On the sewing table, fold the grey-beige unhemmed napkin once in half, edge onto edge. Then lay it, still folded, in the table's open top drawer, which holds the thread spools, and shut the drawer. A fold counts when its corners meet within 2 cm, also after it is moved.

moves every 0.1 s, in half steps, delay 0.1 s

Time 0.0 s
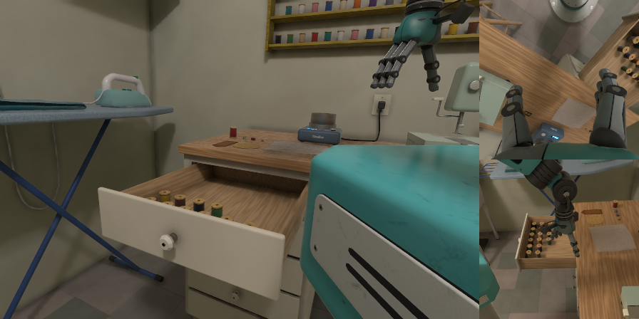C514 R585488379500600501402500479106t500436622i519562623m500562623r481562623

hold
R498506509500502500500t500503500i500496500m500496500r500496500
R495514522500504500500t500507500i500493500m500493500r500493500
R490524542502508501500t500510500i500490500m500490500r500490500
R484536562502514501500t500511499i500490499m500490499r500490499
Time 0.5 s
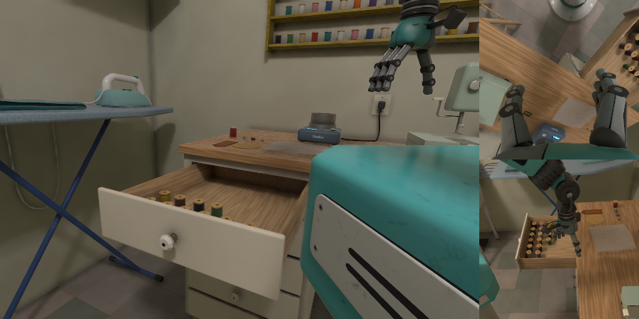C514 R584490382500600501402500481101t500441622i519557624m500557624r481557624

R480544577502516501500t500509499i500490499m500490499r500490499
R478548586505518503500t500508500i500490500m500490500r500490500
R477550588505518503500t500506500i500489500m500489500r500489500
R477552588505518503500t500506500i500489500m500489500r500489500
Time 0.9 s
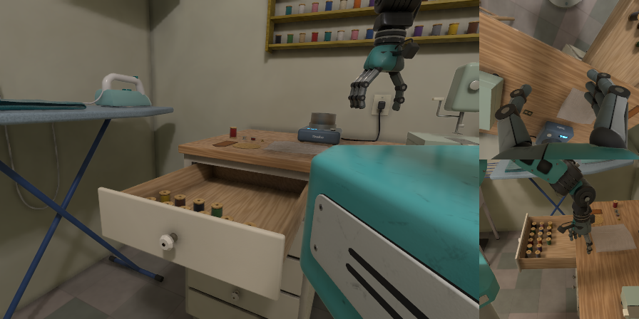C514 R580500400498600503400499494078t500451622i519544623m500544623r481544623

R477552588504518501500t500507500i500488500m500488500r500488500
R479552588504518501500t500508499i500488500m500488500r500488500
R477552588505518503500t500509499i500495500m500495500r500495500
R479552588505520503500t500510500i500495500m500495500r500495500
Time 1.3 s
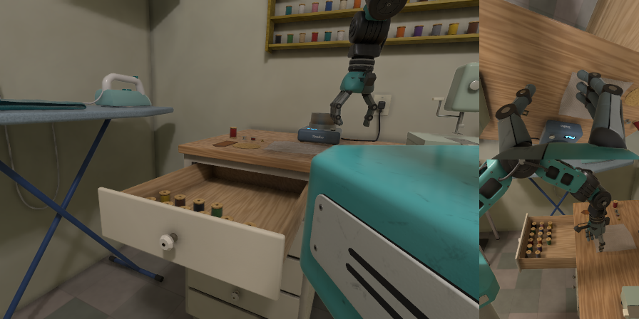C514 R575512420498600506400497508058t500458622i519531623m500531623r481531623

R477552588505520503500t500510500i500497500m500497500r500497500
R477552588505518503500t500510500i500497500m500497500r500497500
R478548586505516503500t500503500i500497500m500497500r500497500
R481544579504516501500t500512498i500492499m500492499r500492499
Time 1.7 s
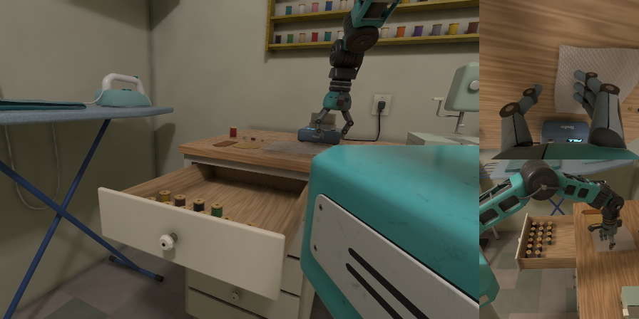C514 R570524439497600509403495522045t500468622i519528623m500528623r481528623

R484534562502514501500t500502500i500499500m500499500r500499500
R490524544502508501500t500505500i500499500m500499500r500499500
R495512528504504501500t500499500i500503500m500503500r500503500
R497504511t500499500
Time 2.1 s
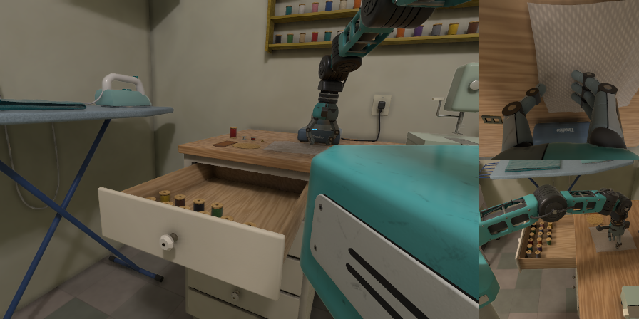C514 R568531451497599510405494530037t500473621i519524623m500524623r481524623

Ri500502500m500502500r500502500
R500500500500500500500
hold
hold
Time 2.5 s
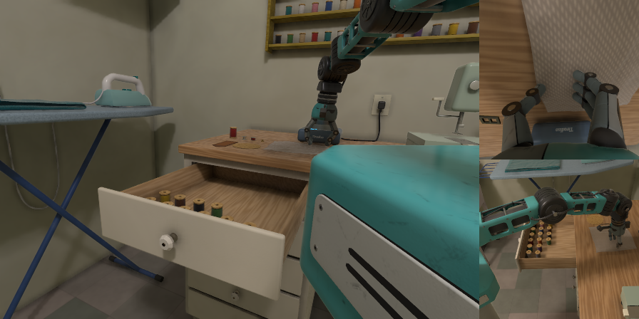C514 R567531452497599511405493531039t500472621i519526623m500526623r481526623

R500506500
R500516500
R500524500
R500524500
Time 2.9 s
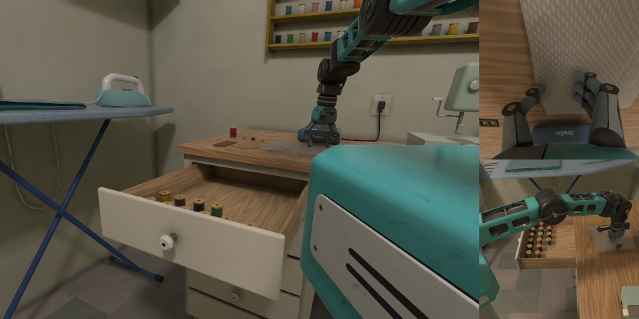C514 R567533452496599511405493531040t500472621i519526623m500526623r481526623

R500516500
R500508500
R500508500
Rt500499501
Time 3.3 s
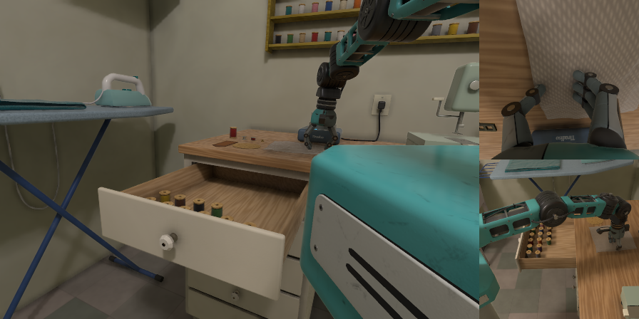C514 R567535452497599511405493531039t500472621i519526623m500526623r481526623

hold
R509508494496500501500
R521508484492500500500
R533508475488500501500
R540508469486500501500t500496501
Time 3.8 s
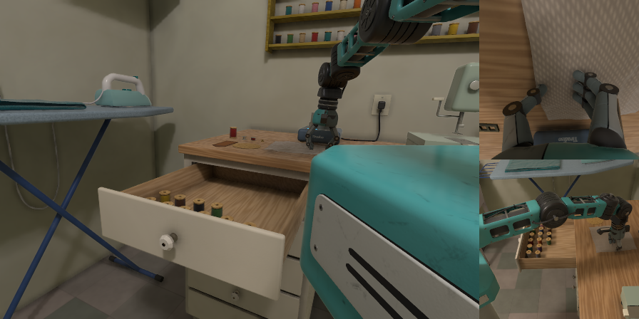C514 R569535451497600509405495531037t500475621i519526623m500526623r481526623

R545508466490500500500
R547506464t500494502
R546506462
R548506459t500493502
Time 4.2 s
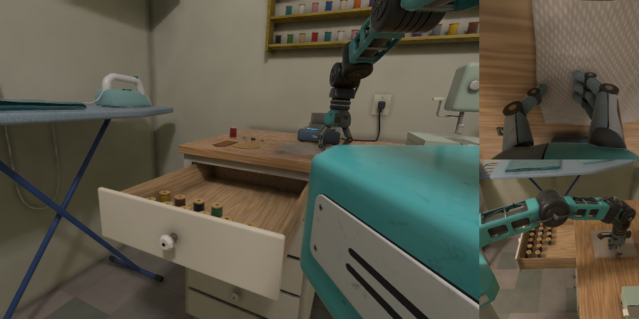C514 R578535444497600502405497531037t500475621i519526623m500526623r481526623

R546506460
R546508462t500493501
R546508462
R548508461
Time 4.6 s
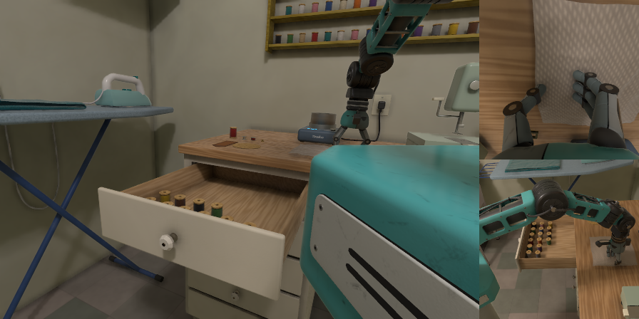C514 R588535436497600502405497531039t500473622i519526623m500526623r481526623

R541508465
R534506471
R522506480
hold
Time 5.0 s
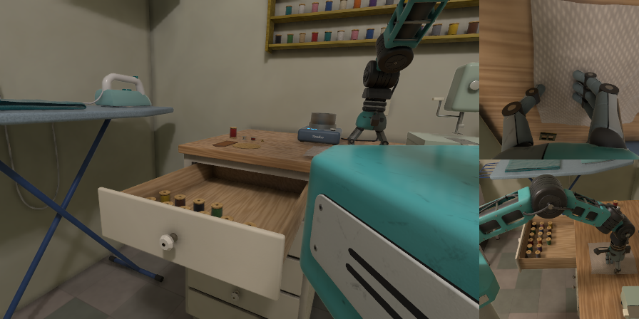C514 R596535429498600502405497531040t500471622i519526623m500526623r481526623

hold
R501506498499500502500
R503504497500500510500
R503502497504504517500
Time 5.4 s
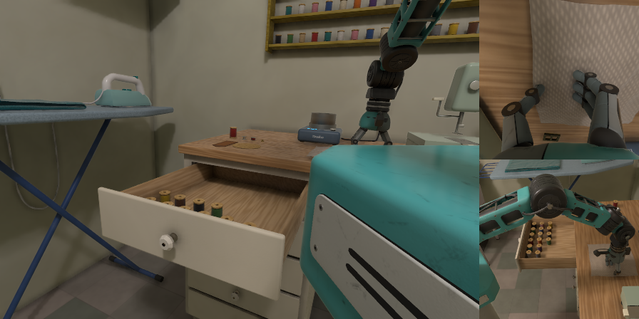C514 R597535428497600502405497531041t500471622i519526623m500526623r481526623

R504504499503514514500t500497500
R502506501501524506500
R500508502497518495500
R498510500493506487500t500499501
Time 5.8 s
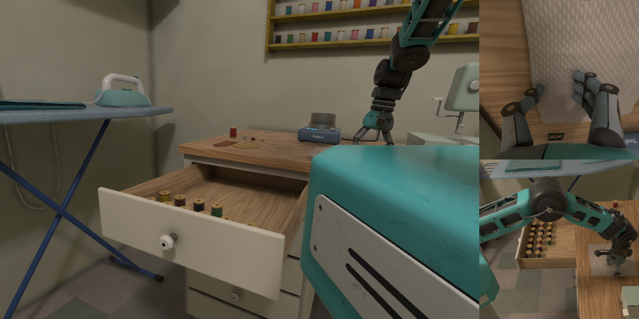C514 R598535428490599505409489540042t500470622i519526623m500526623r481526623

R498510499495502489500
R500508498
Rt500500501
hold
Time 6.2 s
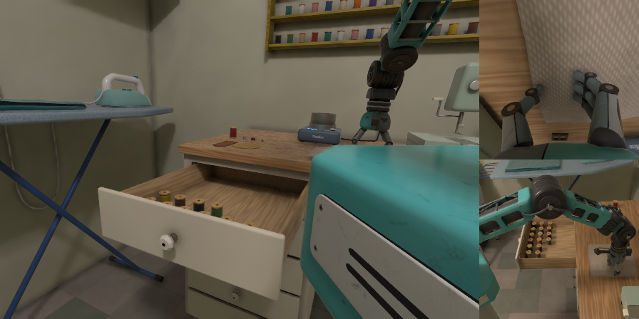C514 R598535429498600502410497543041t500470622i519526623m500526623r481526623

Rt500501500i500499500m500499500r500499500
Rt500502499
Rt500507499i500497500m500497500r500497500
Rt500512497i500495499m500495499r500495499
Rt500512497i500494499m500494499r500494499
Rt500511498i500494499m500494499r500494499
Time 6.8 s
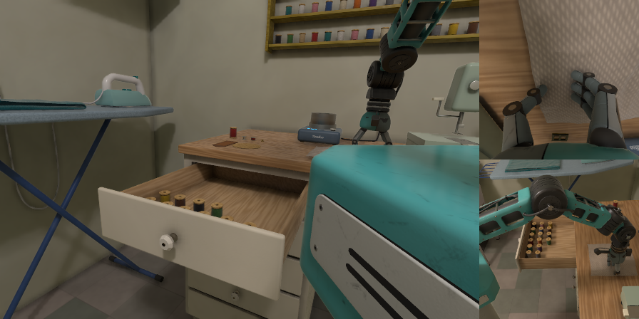C514 R598536429498600502410497543032t500477620i519523623m500523623r481523623

Rt500508499i500495500m500495500r500495500
Rt500503500
Rt500500501
hold
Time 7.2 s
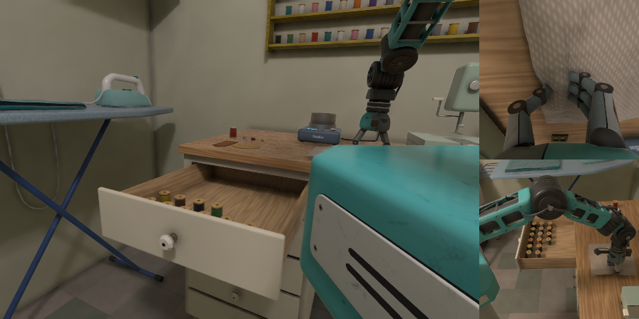C514 R598536429497600502410497543019t500485619i519518622m500518622r481518622

Rt500498501
Rt500496502i500501501m500501501r500501501
Rt500495502
Rt500495503
Rt500497501
Rt500502500i500498500m500498500r500498500
Rt500506498i500495499m500495499r500496499
Rt500509497i500494498m500494498r500494498
hold
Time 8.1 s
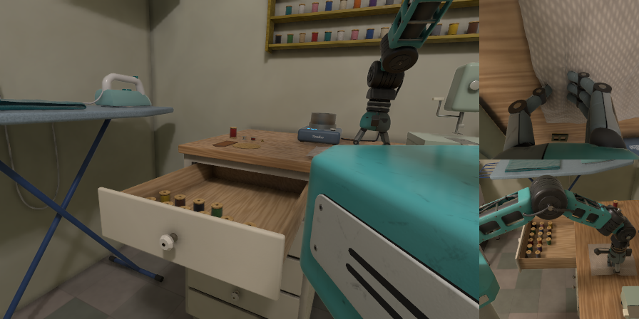C514 R598536429497600502410497543018t500484620i519517623m500517623r481517623

Rt500506498i500496499m500496499r500496499
Rt500504499r500497500
Ri500498500m500498500
Rt500503500i500498500m500498500r500498500
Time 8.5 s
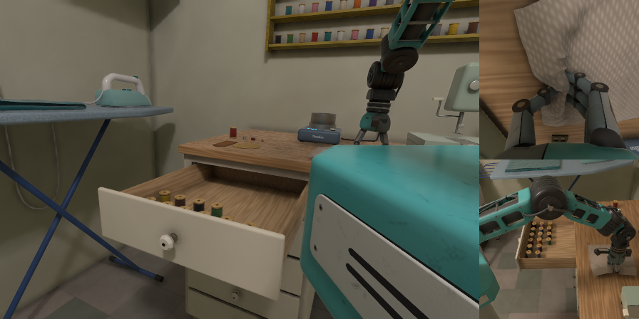C514 R598536428497600502410497543005t500492618i519511621m500511621r481511621

Ri500498500m500498500r500498500
Rt500502500i500498500m500498500r500498500
Rt500502500i500498500m500498500r500498500
Rt500503500i500498500m500498500r500498500
Ri500498500m500497500
Rt500503499i500498500r500498500
Rt500504499i500498500m500496500r500498500
Ri500498500r500498500
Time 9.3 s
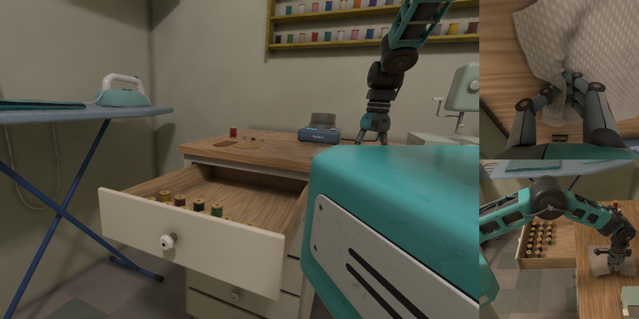C514 R598536428497600502410497543000t500494619i519508621m500509622r481507621

Ri500498500r500498500
Rt500505498i500497500m500495499r500498500
hold
Rr500498500
Rt500506498i500498499
R500500500m500494499
R500494500
R498490500r500499499
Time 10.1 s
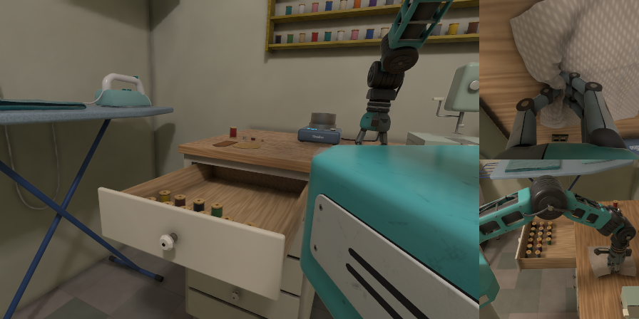C514 R598536428497600502410497543000t500495620i519505621m500509622r481505621

R499486502t500506497i500498500m500493498r500498500
R495480503
R489468505t500506497r500499500
R480462509
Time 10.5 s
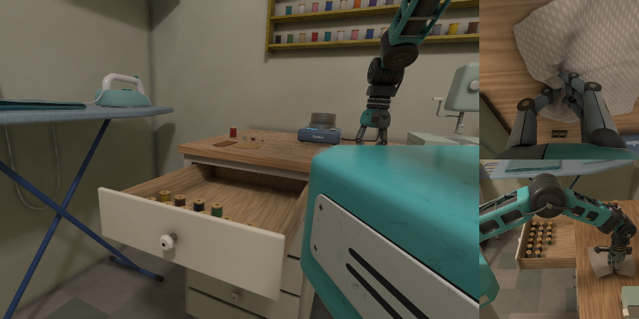C514 R597533429497600502410497543000t500495620i519504621m500510623r481503621

R470460514t500507497m500492497
R459466518i500499500r500499500
R450478523
R454490522
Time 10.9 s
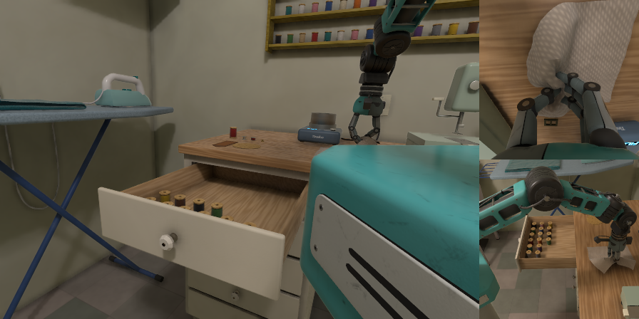C514 R591524432497600502410497543000t500495620i519503621m500510623r481503621

R463498516
R478502510i500499500
R489500505
R498500500
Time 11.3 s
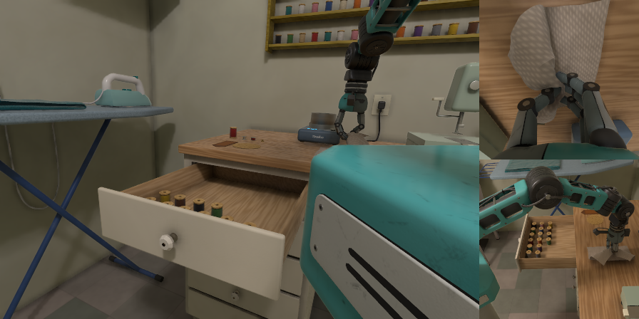C514 R583523436497600502410497543000t500496620i519502621m500510623r481502621

hold
Rt500507497
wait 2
R491508504500498500500m500491497
R481514507
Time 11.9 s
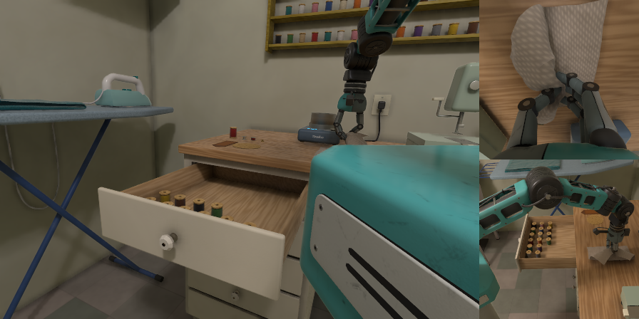C514 R582523436497600502410497543000t500496620i519502621m500510623r481502621

R477520508500498500500
R478524510500498500500r500499500
R478528510m500490497
R483528506
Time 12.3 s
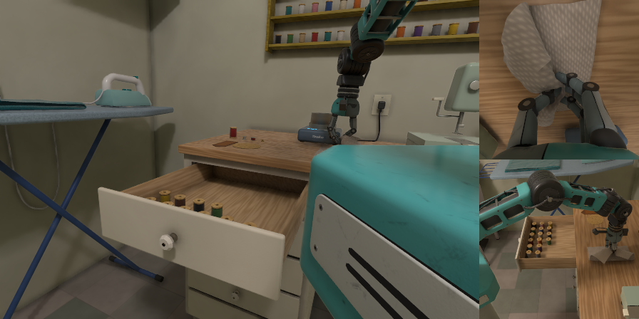C514 R578527438497600502409497541000t500496620i519502621m500510624r481502621

R489524505t500502499i500503501m500495498r500504501
R491520504t500492501i500511502m500503499r500512502
R492510502t500485502i500516502m500508500r500516502
R498504500t500484502i500514501m500509500r500514501
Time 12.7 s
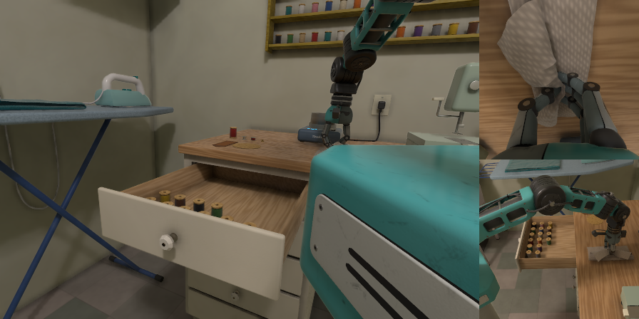C514 R575533439497600501409497541001t500495620i519505622m500510623r481505622

Rt500489501
Rr500504500
hold
R500498500
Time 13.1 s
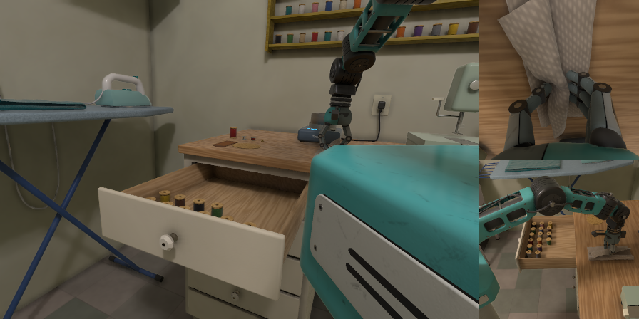C514 R575533439497600502409497541023t500481622i519518623m500518623r481518623

R500488500
R502476500t500503500i500498500m500498500r500498500
R505468497t500506500i500495500m500494500r500495500
R513464493i500495500
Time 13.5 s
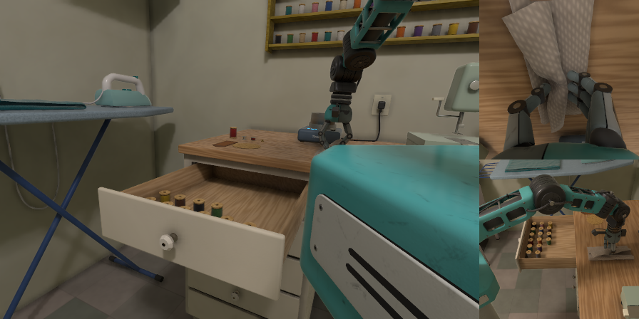C514 R575531439497600502409497541024t500480622i519518623m500519623r481518623

R523476486t500502500i500499500m500498500r500499500
R532488482t500507498i500497499m500496499r500497499
R531496482t500501500i500499500m500499500r500499500
R521498486t500505498i500497499m500497499r500498499
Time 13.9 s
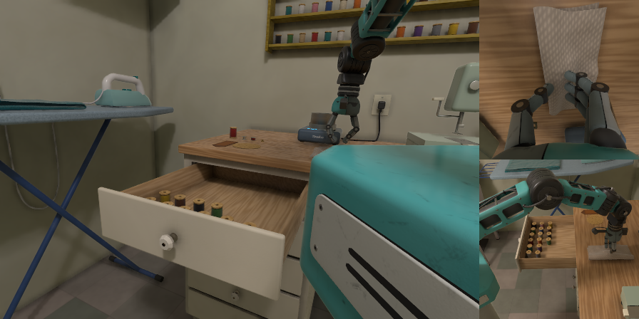C514 R579525436497600502409497541014t500485622i519515623m500514623r481515623

R513502493t500499500i500499500m500499500r500499500
Rm500501500
Rt500498501m500501501
hold
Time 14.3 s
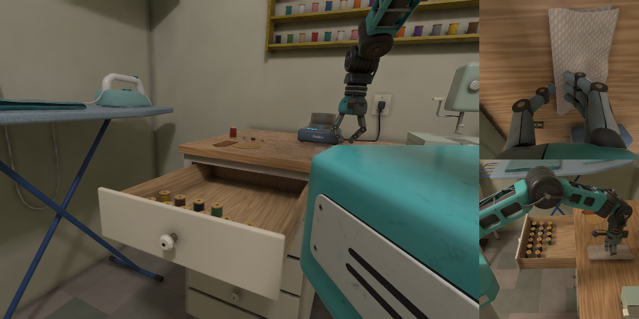C514 R582525434497600502409497541011t500487621i519513623m500512623r481513623

Rt500497500i500502500m500502500r500502500
R496500499500510500500t500494500i500506500m500505499r500506500
R491502496500522500500t500491500i500509500m500509499r500509500
R488504493500534500500t500489500i500511500m500511500r500511500
R483506490500546500500t500490500i500509500m500510500r500509500
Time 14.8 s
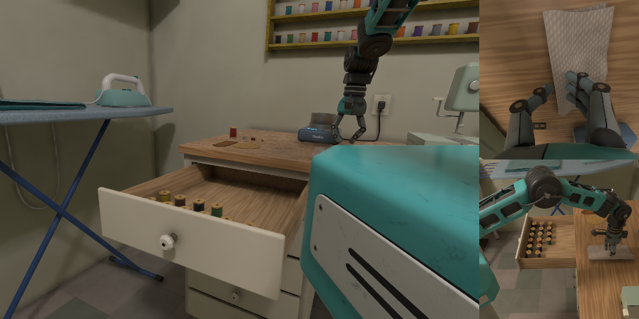C514 R581526434497600502413497548020t500482622i519517623m500517623r481517623

R479506489500558500500
R478508487500564500500
R476508487500564500500
R476508487500566500500
